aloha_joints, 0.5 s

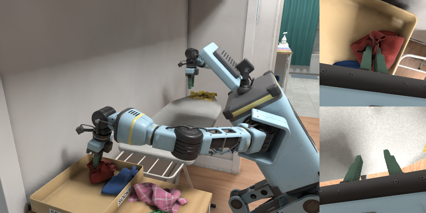R joints 156 60 -92 95 -71 113 -138, 482 -375 1040, 0 0 -100, -7 -100 0, 49. L joints 137 49 -94 55 92 -85 6, 674 484 923, 25 0 -97, 1 -100 0, 7. Torso joints 286. Base. Camera 155 1249 1466, 30 -90 -33, -95 -32 -1
[2.396, 0.861, -1.637, 0.964, 1.603, -1.484, 0.111, 0.06, 2.718, 1.055, -1.606, 1.663, -1.242, 1.978, -2.400, 0.44, 0.286, 0.000, 0.000, 0.000]

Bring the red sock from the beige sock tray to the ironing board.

[2.431, 0.849, -1.621, 0.960, 1.597, -1.533, 0.120, 0.00, 2.718, 1.055, -1.606, 1.663, -1.242, 1.978, -2.400, 0.44, 0.286, 0.000, 0.000, 0.000]
